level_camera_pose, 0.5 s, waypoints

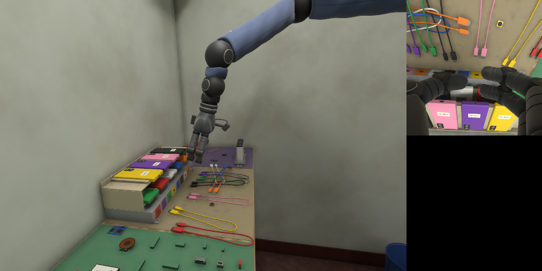R -35 251 690, -26 96 6, -23 0 -97, 18, tips 0 -21 159, 15 19 160, -15 19 160. Base. Camera 1200, -1 23 97, 100 5 0
R491563423474596506477500403018t500500500i500500500m500500500 B500500500

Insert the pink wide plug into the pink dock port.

R484586417488599506476503403018
